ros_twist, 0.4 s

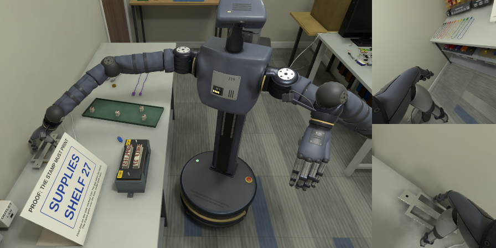R 595 -673 847, 1 0 -100, 42 -91 0, 96, tips 15 -12 123, 23 104 125, 6 106 125, -10 40 66, -22 38 59. L 461 339 1114, 0 0 -100, -100 0 0, 96, tips 15 12 123, 21 -106 124, 4 -106 125, -12 -107 122, -28 -104 102. Base. Camera 998 241 1690, -66 -32 -67, -44 90 0

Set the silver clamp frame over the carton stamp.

right_twist: {linear: {x: 0.001, y: 0.000, z: -0.012}, angular: {x: 0.00, y: 0.00, z: 0.00}}
right_gripper: {position: 0.096}
right_thumb: {thumb_x: 0.000, thumb_y: 0.000, thumb_z: 0.000}
right_index: {index_x: 0.000, index_y: 0.000, index_z: 0.000}
right_middle: {middle_x: 0.000, middle_y: 0.000, middle_z: 0.000}
right_ring: {ring_x: 0.000, ring_y: 0.000, ring_z: 0.000}
right_little: {little_x: 0.000, little_y: 0.000, little_z: 0.000}
left_twist: {linear: {x: 0.000, y: 0.000, z: 0.000}, angular: {x: 0.00, y: 0.00, z: 0.00}}
left_gripper: {position: 0.096}
left_thumb: {thumb_x: 0.000, thumb_y: 0.000, thumb_z: 0.000}
left_index: {index_x: 0.000, index_y: 0.000, index_z: 0.000}
left_middle: {middle_x: 0.000, middle_y: 0.000, middle_z: 0.000}
left_ring: {ring_x: 0.000, ring_y: 0.000, ring_z: 0.000}
left_little: {little_x: 0.000, little_y: 0.000, little_z: 0.000}
cmd_vel: {linear: {x: 0.000, y: 0.000}, angular: {z: 0.000}}
